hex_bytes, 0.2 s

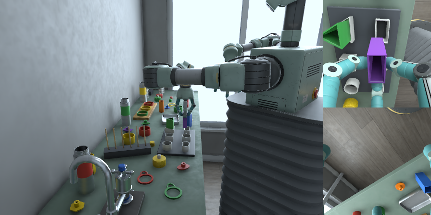R 389 334 1306, 0 100 0, -97 0 -25, 142, tips 0 -82 147, 71 41 147, -71 41 147. L 119 406 1126, 0 100 0, 91 0 41, 25, tips 0 20 146, 18 -11 146, -17 -10 146. Base. Camera 546, -1 31 95, 100 2 0

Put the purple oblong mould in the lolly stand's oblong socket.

7FD7FA80280080080000080080080080080080080080080087389F84F81081184DEE4800800800800800800800800800800800800
